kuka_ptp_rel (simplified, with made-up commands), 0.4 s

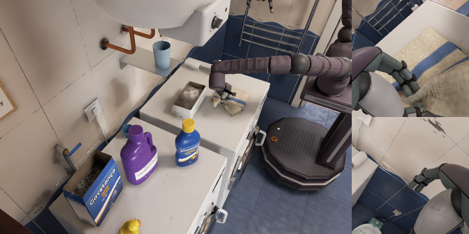R joints -31 20 19 92 -52 65 63, 562 51 1223, 0 0 -100, 100 0 0, 114, tips 15 -25 137, 23 109 141, 6 109 141, -9 32 70, -22 32 63. L joints 51 49 39 60 -11 86 -112, 549 498 870, 0 -4 -100, 3 100 -4, 14, tips 15 -26 138, 23 -55 140, 6 -55 139, -9 -35 60, -23 -34 53. Torso joints 506. Camera 244 1578 1899, 34 -59 -73, -87 -50 0

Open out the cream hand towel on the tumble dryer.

L: PTP_REL {A1 -0.04, A2 0.08, A3 0.01, A4 -0.19, A5 -0.03, A6 0.11, A7 0.00}
L: GRIP(60.4)
L: SET_thumb({thumb_x 0.0, thumb_y 25.9, thumb_z 1.8})
L: SET_index({index_x -0.1, index_y -27.1, index_z 2.0})
L: SET_middle({middle_x 0.1, middle_y -27.1, middle_z 2.1})
L: SET_ring({ring_x 0.8, ring_y 3.8, ring_z 9.7})
L: SET_little({little_x 0.8, little_y 2.5, little_z 7.9})
